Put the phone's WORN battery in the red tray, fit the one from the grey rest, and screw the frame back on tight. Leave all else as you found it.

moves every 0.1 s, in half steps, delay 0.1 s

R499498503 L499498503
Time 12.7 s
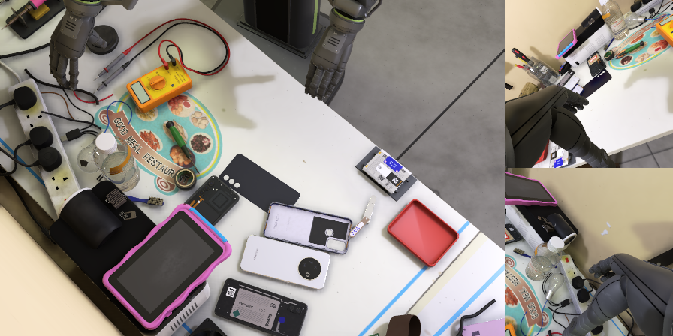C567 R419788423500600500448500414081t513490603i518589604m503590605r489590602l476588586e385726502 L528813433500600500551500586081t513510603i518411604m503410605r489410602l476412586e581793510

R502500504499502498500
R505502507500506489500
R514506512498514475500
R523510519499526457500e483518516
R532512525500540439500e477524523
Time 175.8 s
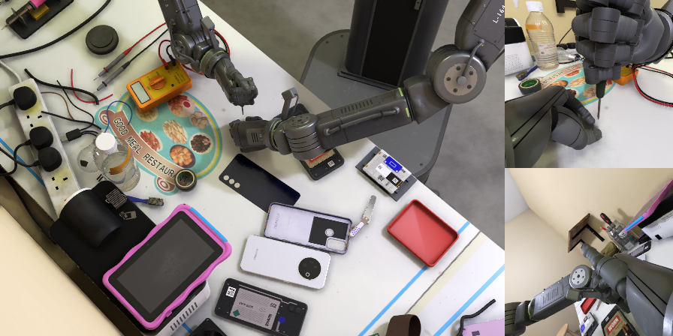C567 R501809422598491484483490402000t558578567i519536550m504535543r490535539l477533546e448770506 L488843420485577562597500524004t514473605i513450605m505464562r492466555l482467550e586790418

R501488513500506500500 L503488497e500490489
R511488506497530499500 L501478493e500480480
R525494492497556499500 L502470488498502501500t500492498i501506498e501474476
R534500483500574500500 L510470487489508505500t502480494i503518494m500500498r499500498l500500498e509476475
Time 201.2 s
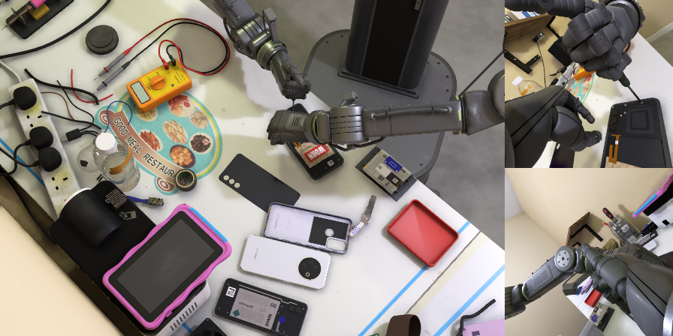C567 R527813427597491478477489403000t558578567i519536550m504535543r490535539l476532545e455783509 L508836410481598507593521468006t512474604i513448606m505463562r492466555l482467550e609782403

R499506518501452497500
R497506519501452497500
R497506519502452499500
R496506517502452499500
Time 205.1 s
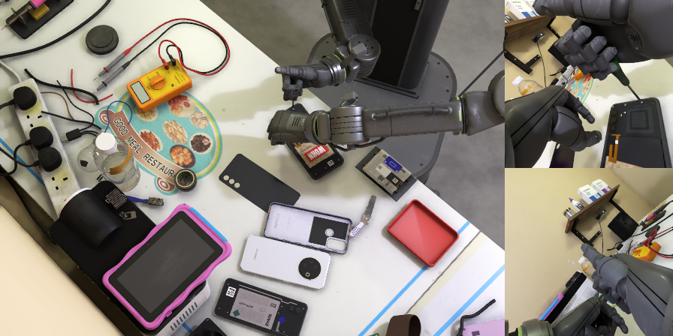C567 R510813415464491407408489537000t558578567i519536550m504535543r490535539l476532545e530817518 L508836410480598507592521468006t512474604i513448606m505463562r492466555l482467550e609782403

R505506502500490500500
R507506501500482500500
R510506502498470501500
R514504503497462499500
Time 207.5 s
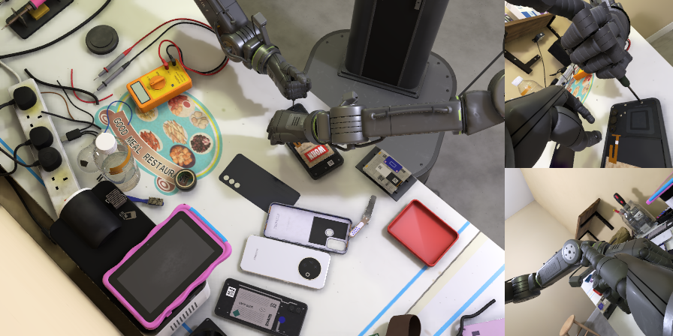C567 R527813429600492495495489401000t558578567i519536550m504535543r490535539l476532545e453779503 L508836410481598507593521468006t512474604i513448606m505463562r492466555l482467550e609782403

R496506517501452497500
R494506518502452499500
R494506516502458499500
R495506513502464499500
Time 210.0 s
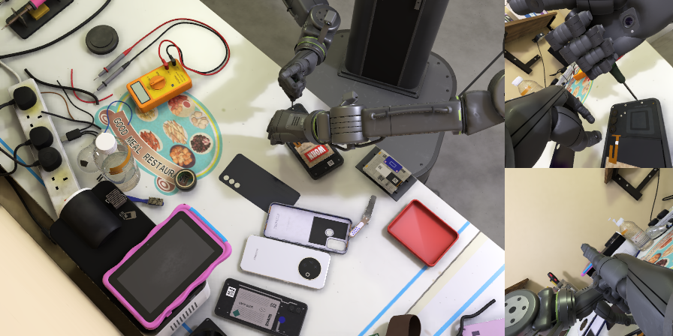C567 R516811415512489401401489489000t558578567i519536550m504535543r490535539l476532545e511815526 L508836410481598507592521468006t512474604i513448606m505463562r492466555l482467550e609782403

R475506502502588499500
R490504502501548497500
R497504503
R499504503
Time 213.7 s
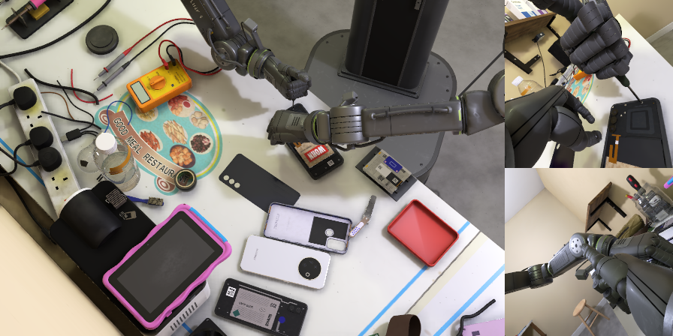C567 R527813431599492513512489401000t558578567i519536550m504535543r490535539l476532545e452778500 L508836410481598507593521468006t512474604i513448606m505463562r492466555l482467550e609782403

R494508516502458499500
R495506513502464499500
R497502508503476497500
R500498504
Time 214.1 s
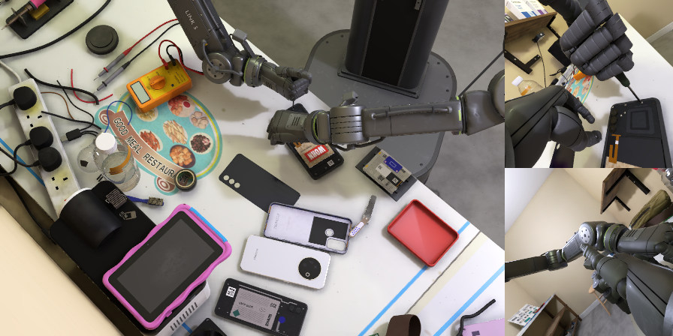C567 R526813434594492534533489406000t558578567i519536550m504535543r490535539l476532545e452777493 L508836410480598507592521468006t512474604i513448606m505463562r492466555l482467550e609782403

R500494504
R502492504
hold
R503494501500500500500
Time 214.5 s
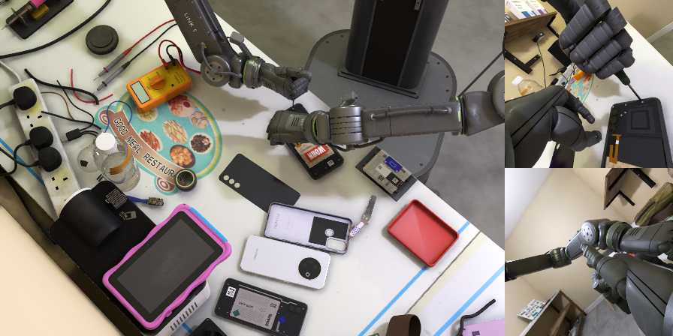C567 R526812434593490535534489407000t558578567i519536550m504535543r490535539l476532545e452776493 L508837410481598507593521468006t512474604i513448606m505463562r492466555l482467550e609782403

hold
hold
hold
R507496486500544500500
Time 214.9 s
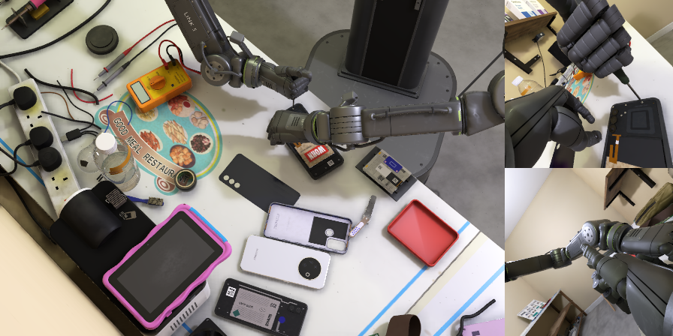C567 R526812434593491535534489407000t558578567i519536550m504535543r490535539l476532545e452776493 L508836410481598507593521468006t512474604i513448606m505463562r492466555l482467550e609782403

R512494471497586499500
R511494463500616500500
R506498463502626499500
R497502462504628500500e594602630
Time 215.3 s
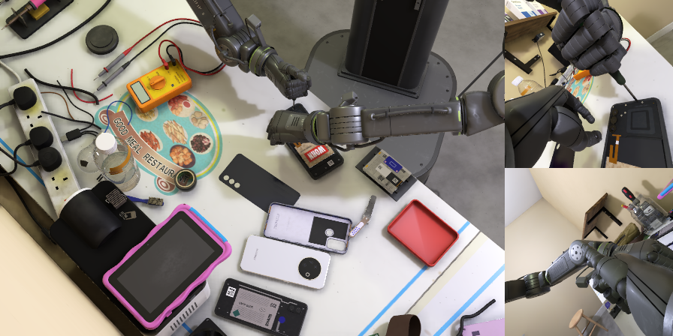C567 R527810426597489479478487403000t558578567i519536550m504535543r490535539l476532545e455783509 L508836410481598507592521468006t512474604i513448606m505463562r492466555l482467550e609782403

R487504464504628500500e640626626
R475506467504630500500e682632608
R466508471506632500500e715626577
R460508478506634498500e732608535
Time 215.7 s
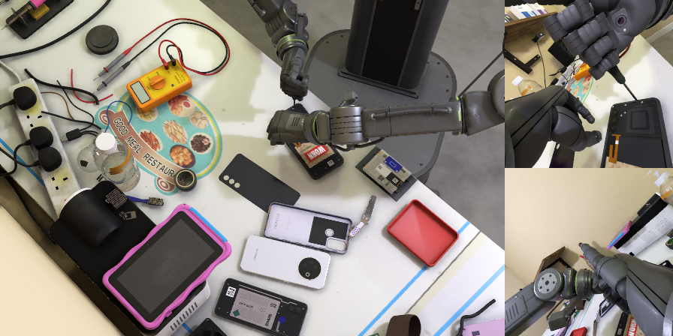C567 R523810418557488419418488444000t558578567i519536550m504535543r490535539l476532545e481804528 L508836410481598507593521468006t512474604i513448606m505463562r492466555l482467550e609782403

R458508483506634498500e735586490
R457506490504634498500e726564450
R460506497504626498500
R474504500501590497500
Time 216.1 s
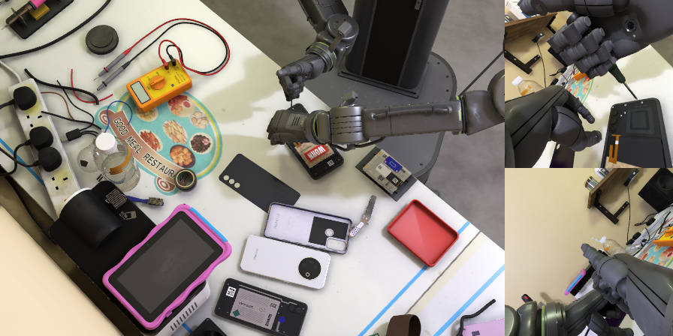C567 R512812415484490402402488517000t558578567i519536550m504535543r490535539l476532545e518816523 L508836410480598507592521468006t512474604i513448606m505463562r492466555l482467550e609782403

R490504502501548497500e585506460
R497504503e547498487
Re529496501
R499504503
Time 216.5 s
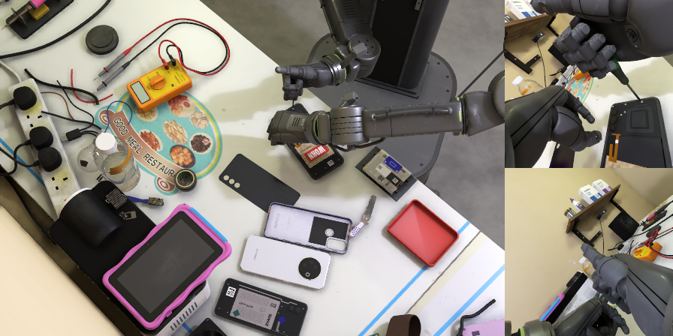C567 R510813415464491407408489537000t558578567i519536550m504535543r490535539l476532545e530817518 L508836410480598507592521468006t512474604i513448606m505463562r492466555l482467550e609782403

R501504502
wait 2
R501502502
R503504501
R503506501
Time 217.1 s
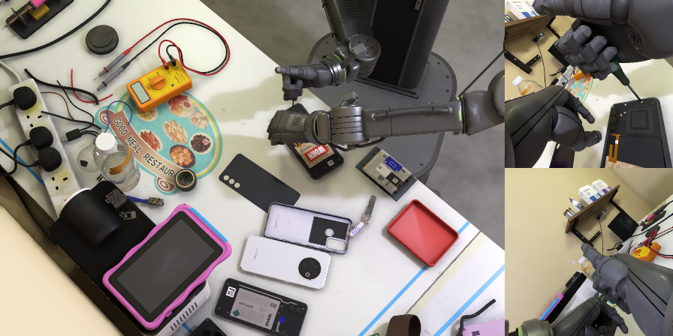C567 R510813415464491407408489537000t558578567i519536550m504535543r490535539l476532545e531817518 L508836410480598507592521468006t512474604i513448606m505463562r492466555l482467550e609782403

R503506503
R505506502498490501500
R508506503497480499500
R510506502497470499500
R514506503497462499500
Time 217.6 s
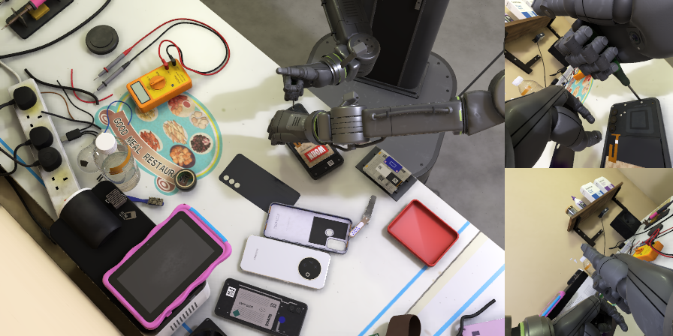C567 R512813415470491405405489531000t558578567i519536550m504535543r490535539l476532545e528816521 L508836410480598507592521468006t512474604i513448606m505463562r492466555l482467550e609782403

R517506504497452499500e415494536
R521506504497444499500e396488537
R523506508497434499500
R524506511497428499500
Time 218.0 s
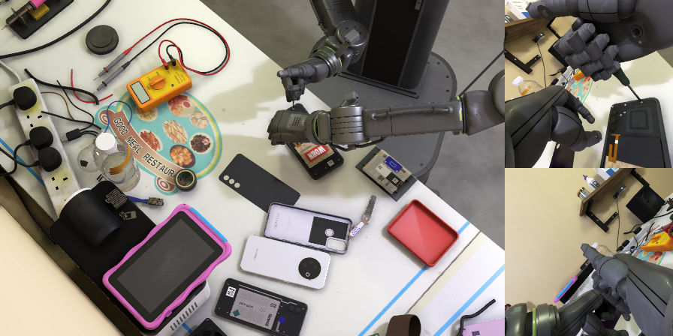C567 R515813415498492400401489503000t558578567i519536550m504535543r490535539l476532545e513815527 L508836410480598507592521468006t512474604i513448606m505463562r492466555l482467550e609782403

R526506515497422499500
R527506517497418499500
R526506520497416499500
R523506523499416498500
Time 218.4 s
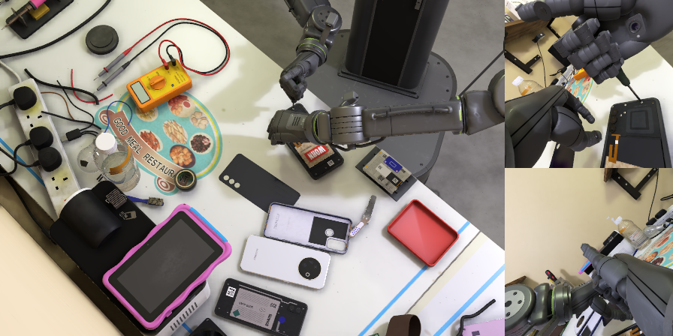C567 R521813417542491410409489459000t558578567i519536550m504535543r490535539l476532545e489807530 L508836410480598507592521468006t512474604i513448606m505463562r492466555l482467550e609782403

R519506525499416498500
R515506524499420498500
R510506524501428497500
R507506523501434497500
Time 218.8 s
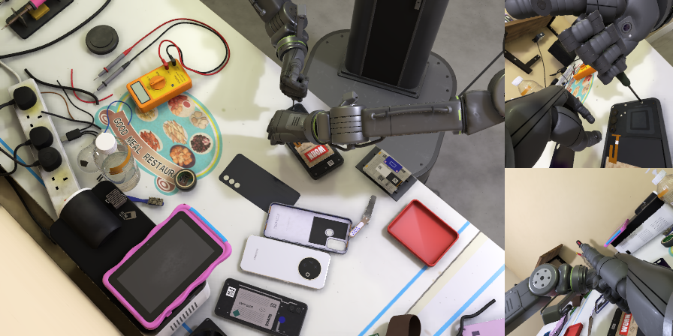C567 R526813421579491439438488422000t558578567i519536550m504535543r490535539l476532545e466794522 L508836410481598507593521468006t512474604i513448606m505463562r492466555l482467550e609782403

R507506521501442497500
R504506520499448498500
R501506519501450497500
R500506520501452497500
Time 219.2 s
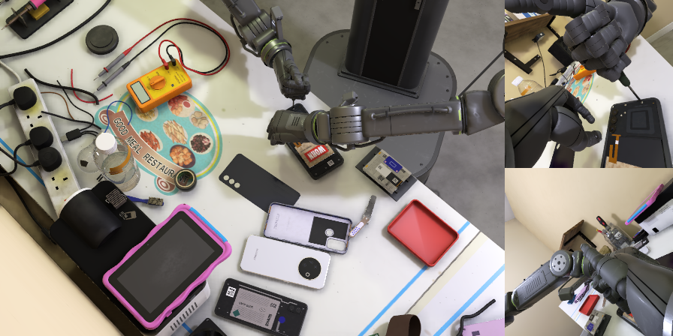C567 R527813425594491468467488406000t558578567i519536550m504535543r490535539l476532545e456785512 L508836410481598507593521468006t512474604i513448606m505463562r492466555l482467550e609782403

R499506518501452497500
R499506518501452497500
R497506519501452497500
R497506519502452499500
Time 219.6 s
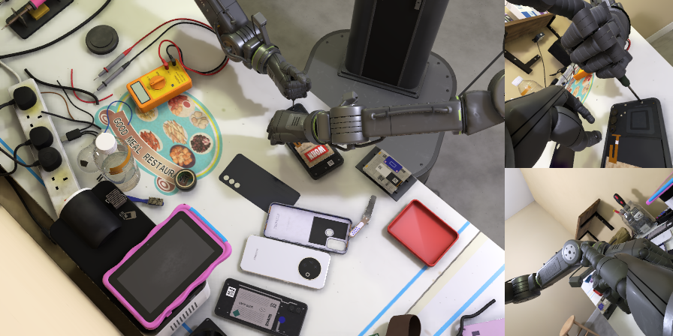C567 R527813429600491495494489401000t558578567i519536550m504535543r490535539l476532545e453780504 L508836410481598507593521468006t512474604i513448606m505463562r492466555l482467550e609782403

R496506517502452499500
R494506516502452499500
R494508516501456497500
R493506514501464497500
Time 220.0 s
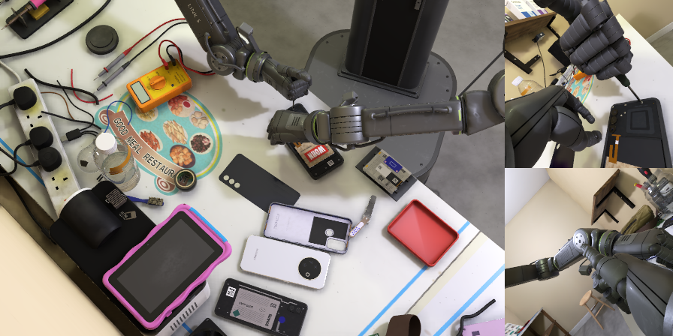C567 R527813433597492523522489403000t558578567i519536550m504535543r490535539l476532545e452777496 L508836410481598507593521468006t512474604i513448606m505463562r492466555l482467550e609782403

R497502508502476499500
R498498505
R501494502
R501492502
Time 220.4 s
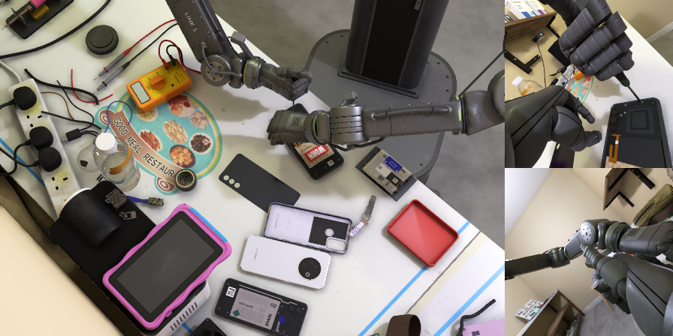C567 R526813434593492535534489407000t558578567i519536550m504535543r490535539l476532545e452777493 L508837410481598507592521468006t512474604i513448606m505463562r492466555l482467550e609782403

R501492502501500497500
hold
hold
hold
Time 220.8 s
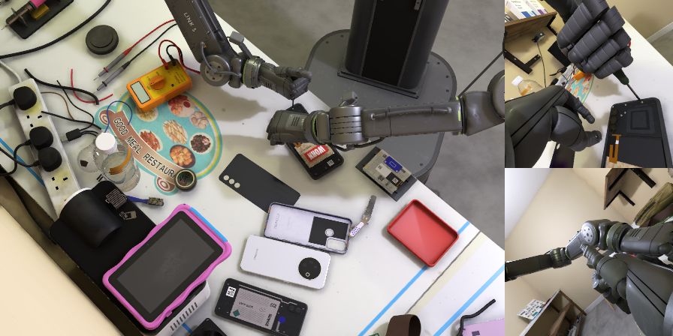C567 R526812434593491535534489407000t558578567i519536550m504535543r490535539l476532545e452776493 L508836410481598507592521468006t512474604i513448606m505463562r492466555l482467550e609782403

hold
R507496486499544498500
R513494473497586499500
R511494463500616500500
R506498463503626501500e550570624
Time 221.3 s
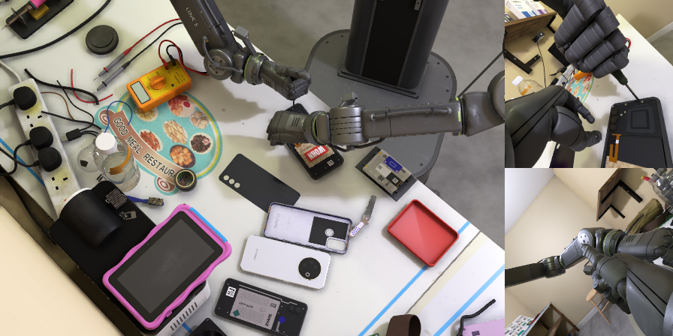C567 R527811430599489507505487401000t558578567i519536550m504535543r490535539l476532545e453780504 L508837410481598507592521468006t512474604i513448606m505463562r492466555l482467550e609782403

R497502462504628500500e594602630
R489504463504628500500
R475504467504630500500
R466506471506632500500e721626581
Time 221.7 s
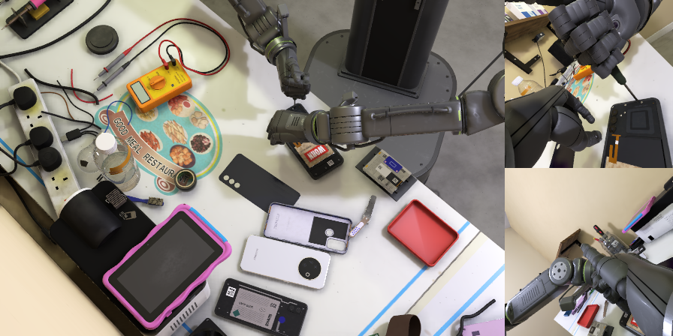C567 R526810420578488438437487423000t558578567i519536550m504535543r490535539l476532545e473799525 L508836410481598507593521468006t512474604i513448606m505463562r492466555l482467550e609782403

R458508478506634498500
R456508484506634498500
R455508491504634498500
R460506497504626498500
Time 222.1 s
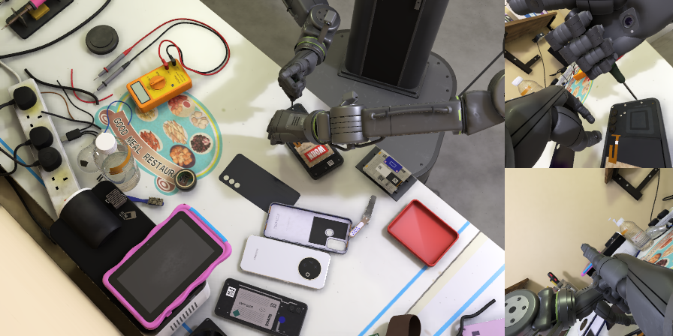C567 R516811415512489401401489489000t558578567i519536550m504535543r490535539l476532545e511815527 L508836410481598507592521468006t512474604i513448606m505463562r492466555l482467550e609782403

R475504502501590497500
R490504502
hold
R497504503
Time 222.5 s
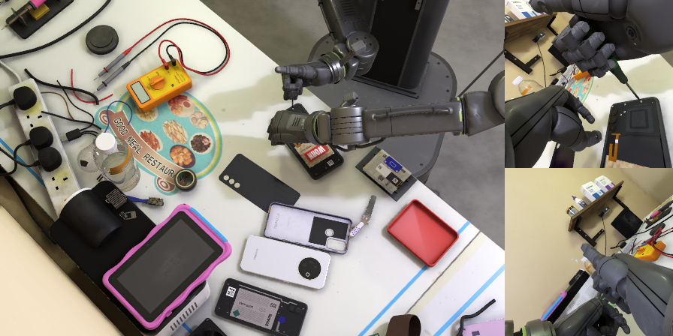C567 R511812415465490407407489536000t558578567i519536550m504535543r490535539l476532545e529817518 L508836410480598507592521468006t512474604i513448606m505463562r492466555l482467550e609782403

R499504503
R501504502
hold
hold
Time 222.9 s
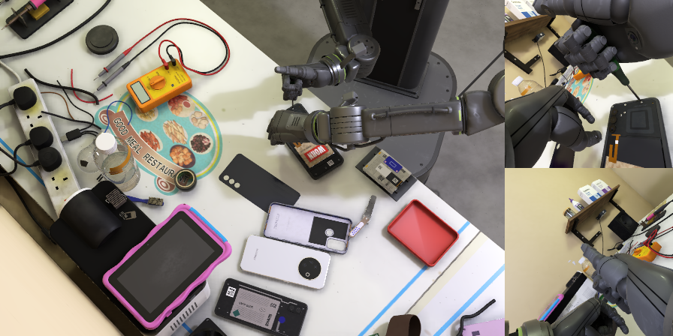C567 R510813415464491407408489537000t558578567i519536550m504535543r490535539l476532545e529817518 L508836410480598507592521468006t512474604i513448606m505463562r492466555l482467550e609782403

hold
R501504502
R503508503
R505508502500492500500
R510508502500482500500
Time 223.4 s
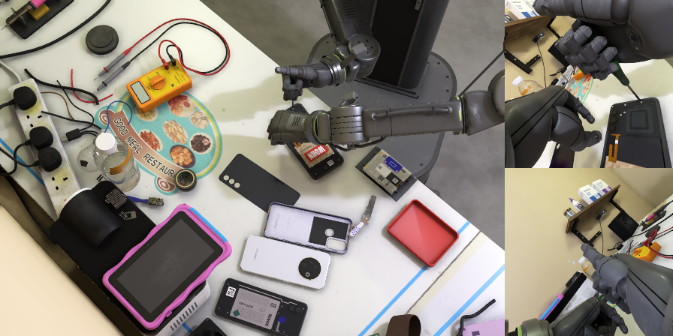C567 R511813415465491407407489536000t558578567i519536550m504535543r490535539l476532545e529817518 L508836410480598507592521468006t512474604i513448606m505463562r492466555l482467550e609782403

R512506502497470499500e451498527
R514506503497460499500
R517506504497452499500
R522506506497444499500
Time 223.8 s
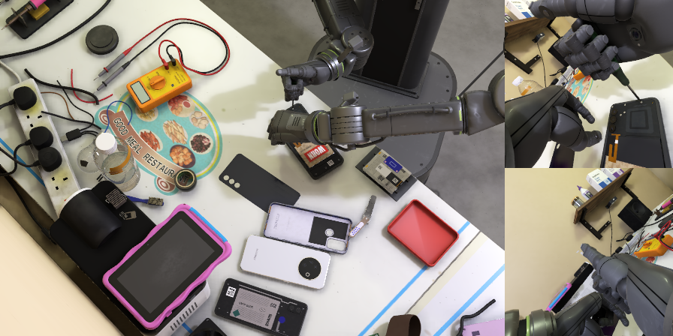C567 R513813415485492401402489516000t558578567i519536550m504535543r490535539l476532545e520816523 L508836410480598507592521468006t512474604i513448606m505463562r492466555l482467550e609782403

R523506508497434499500
R526506511497428499500
R526506515497422499500
R527506517497418499500
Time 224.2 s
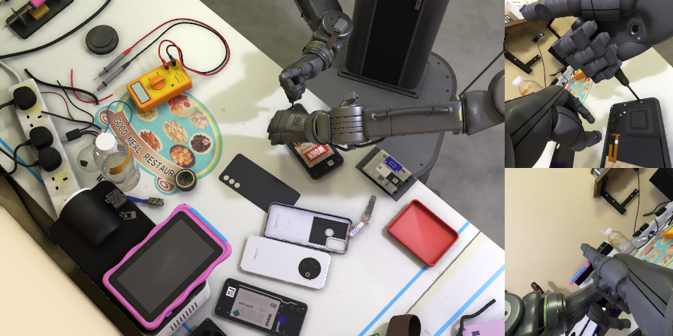C567 R519813416525491404404489476000t558578567i519536550m504535543r490535539l476532545e501812529 L508836410480598507592521468006t512474604i513448606m505463562r492466555l482467550e609782403

R524506520499416498500
R523506523499416498500
R519506525499418498500
R517506525499420498500
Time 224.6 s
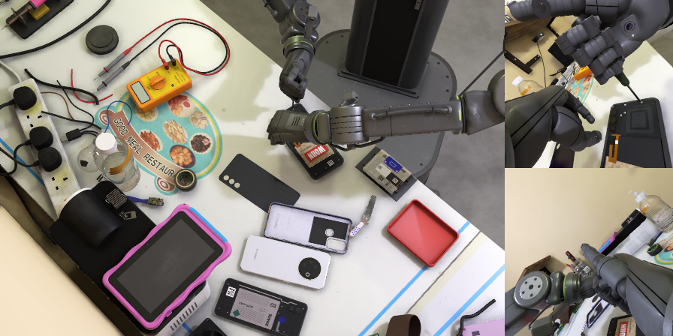C567 R524813419567491426426488434000t558578567i519536550m504535543r490535539l476532545e476801527 L508836410480598507592521468006t512474604i513448606m505463562r492466555l482467550e609782403

R513506525501426497500
R507508523502434499500
R505506522502442499500
R504506520501448497500
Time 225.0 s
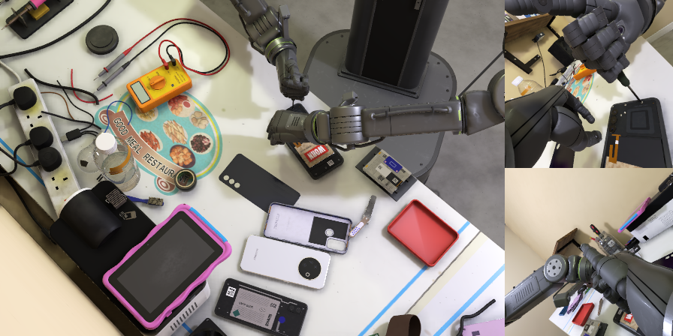C567 R527813424590492458457488410000t558578567i519536550m504535543r490535539l476532545e460788516 L508836410481598507593521468006t512474604i513448606m505463562r492466555l482467550e609782403

R501506519501450497500
R501506519501452497500
R500508520501452497500
R500506520501452497500
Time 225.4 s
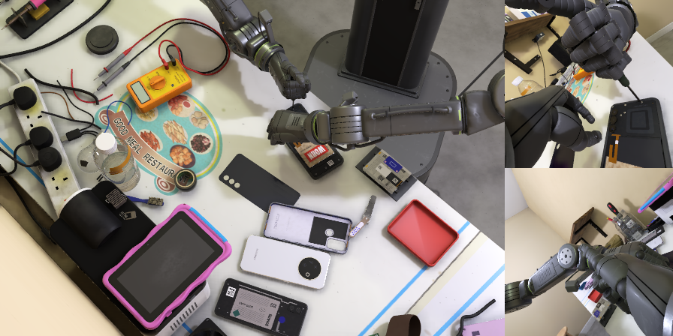C567 R527813428598491485484488402000t558578567i519536550m504535543r490535539l476532545e454782508 L508836410481598507593521468006t512474604i513448606m505463562r492466555l482467550e609782403

R497506519501452497500
R496508517502452499500
R494508518502452499500
R494508518502452499500
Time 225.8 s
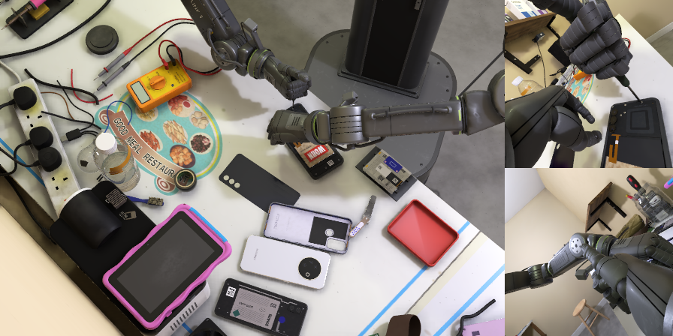C567 R527813431599492513512488401000t558578567i519536550m504535543r490535539l476532545e452778500 L508836410481598507593521468006t512474604i513448606m505463562r492466555l482467550e609782403

R494508516502458499500
R495506513504464498500
R497502508503476497500
R498498505
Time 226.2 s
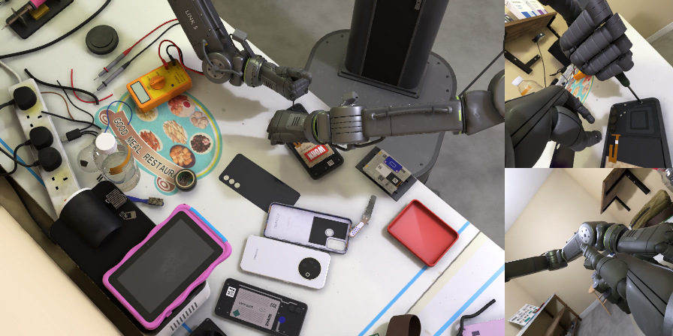C567 R526813434594492534533489406000t558578567i519536550m504535543r490535539l476532545e452777493 L508836410480598507592521468006t512474604i513448606m505463562r492466555l482467550e609782403

R500496504
R502492504
hold
R503494501
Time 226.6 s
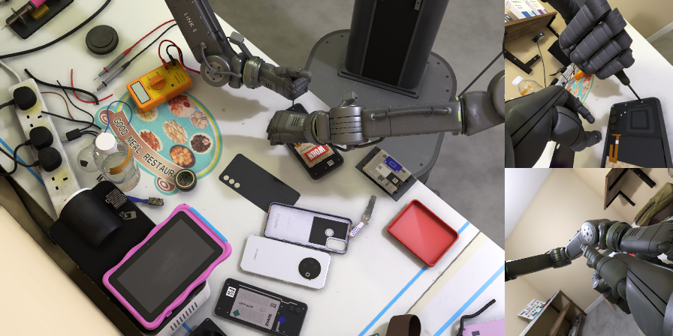C567 R526812434593491535534489407000t558578567i519536550m504535543r490535539l476532545e452777493 L508837410481598507593521468006t512474604i513448606m505463562r492466555l482467550e609782403

hold
hold
hold
R507496486500544500500
R512494471497586499500
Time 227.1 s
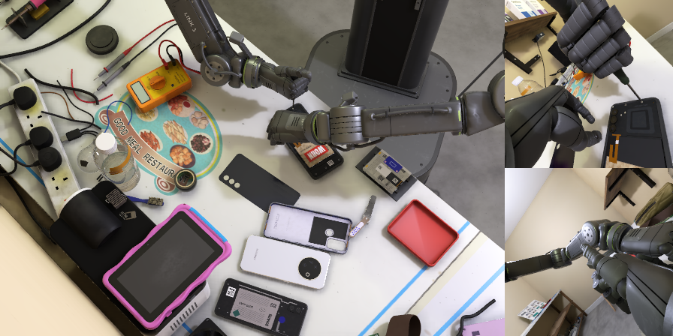C567 R526812433595490530529489405000t558578567i519536550m504535543r490535539l476532545e452777495 L508837410481598507593521468006t512474604i513448606m505463562r492466555l482467550e609782403

R509494464500618500500
R504498464503626501500e550570624
R498502464504628500500
R489504463504628500500
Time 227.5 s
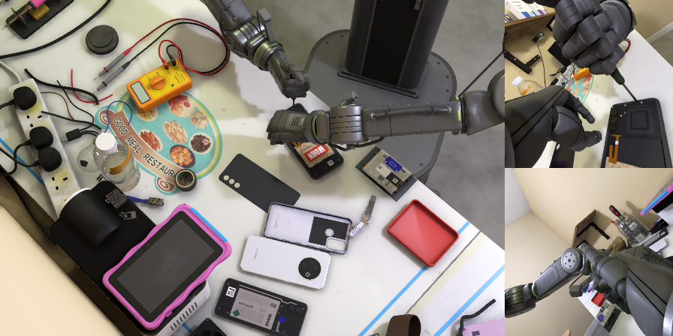C567 R527810424592489461460487409000t558578567i519536550m504535543r490535539l476532545e459787515 L508836410481598507592521468006t512474604i513448606m505463562r492466555l482467550e609782403

R477504466504630500500
R466506471506632500500e717624578
R460508478506634498500e730606536
R456508484506634498500
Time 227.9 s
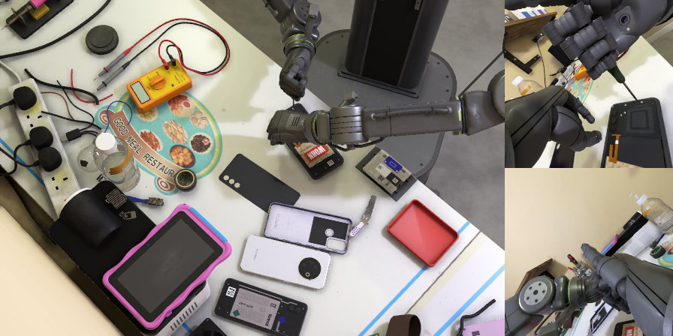C567 R520811416540489409409488461000t558578567i519536550m504535543r490535539l476532545e491808529 L508836410481598507592521468006t512474604i513448606m505463562r492466555l482467550e609782403

R457508490504634498500
R460506497504626498500
R475504502501588497500
R488504503501548497500
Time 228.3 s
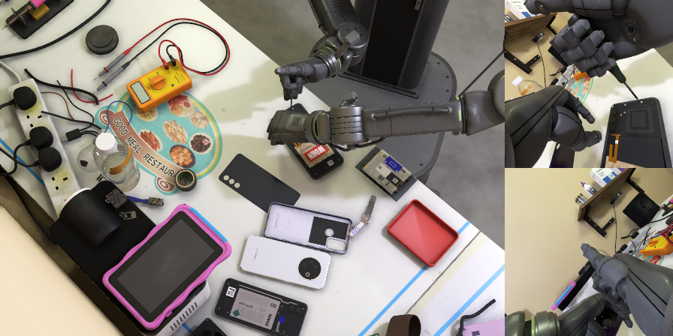C567 R511812415471490405405489530000t558578567i519536550m504535543r490535539l476532545e525817520 L508836410480598507592521468006t512474604i513448606m505463562r492466555l482467550e609782403

hold
R499504503
R499504503
R501504502
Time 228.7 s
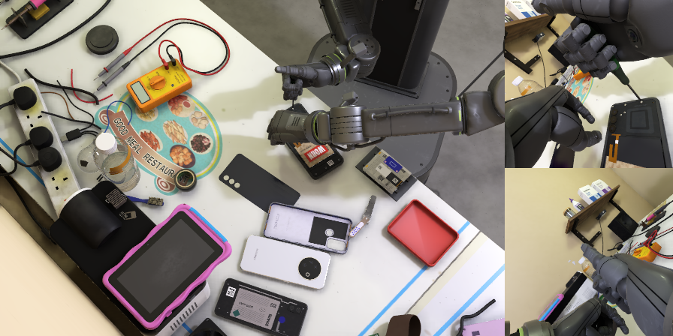C567 R510813415464491407408489537000t558578567i519536550m504535543r490535539l476532545e528817517 L508836410480598507592521468006t512474604i513448606m505463562r492466555l482467550e609782403

hold
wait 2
R501504502
R501508502498498501500e505500502
R505508502498490501500e496498510
